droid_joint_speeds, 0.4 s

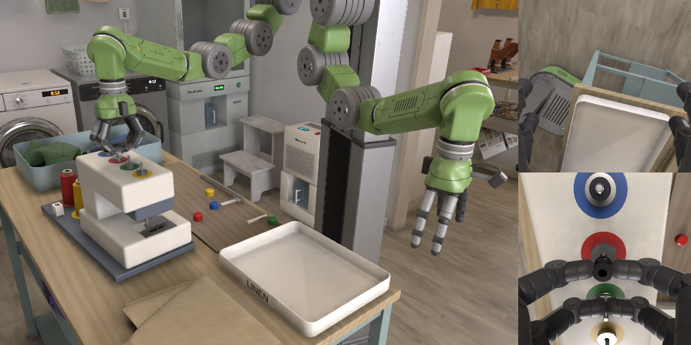R joints -28 46 15 47 128 138 -48, 600 80 1032, 0 0 -100, -92 -40 0, 11, tips 19 -14 131, 18 12 130, -18 7 129, -18 -6 129. L joints 95 -21 74 61 118 150 -123, 47 587 997, 0 0 -100, 84 55 0, 126, tips 18 74 147, 18 -74 147, -18 -74 147, -18 74 147. Torso joints 805. Base. Camera 619 1169 1422, -31 -87 -39, -94 33 1

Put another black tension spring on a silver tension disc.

[0.00, 0.00, -0.08, 0.02, 0.09, -0.12, 0.09, 1.00, 0.000, 0.000, 0.000, 0.000, 0.000, 0.000, 0.000, 0.000, 0.000, 0.000, 0.000, 0.000, 0.00, 0.00, 0.00, 0.00, 0.00, 0.00, 0.00, 0.00, 0.000, 0.000, 0.000, 0.000, 0.000, 0.000, 0.000, 0.000, 0.000, 0.000, 0.000, 0.000, 0.000, 0.000, 0.000, 0.000]
